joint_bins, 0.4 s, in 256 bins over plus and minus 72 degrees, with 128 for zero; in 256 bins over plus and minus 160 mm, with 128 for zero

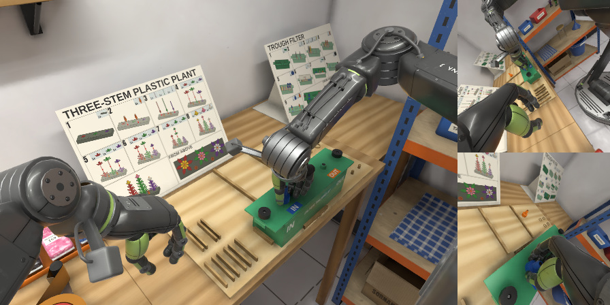R joints 95 23 -111 115 72 -105 158, 408 -138 111, 0 -1 -100, 41 -91 1, 19, tips 15 29 124, 22 62 125, 4 65 125, -13 59 121, -28 61 109. L joints 86 64 -83 114 115 -66 -45, 389 185 200, -1 0 -100, -1 100 0, 20, tips 15 -30 124, 24 -64 126, 6 -65 126, -10 -40 66, -21 -39 60. Torso joints 468. Base. Camera 110 300 614, 59 -54 -60, -67 -74 0

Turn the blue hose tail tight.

128 128 128 128 129 128 130 13 128 128 128 129 129 128 128 128 128 128 128 128 128 128 128 128 128 128 128 128 128 128 52 128 128 128 128 128 128 128 128 128 128 128 128 128 128 128 128 128 128 128
